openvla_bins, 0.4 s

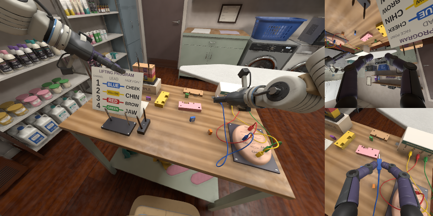R 240 -35 455, -8 -4 100, 99 -7 8, 6, tips 0 -11 146, 0 12 146. L -154 -140 392, 56 19 81, -63 -53 56, 27, tips 0 22 146, 0 -21 147. Base. Camera 460, 0 -73 -69

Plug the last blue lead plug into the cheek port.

153 123 149 110 147 141 0 128 128 128 128 128 128 128 128 128 128 128 128 54 128 128 128 128 128 128 128 128 128
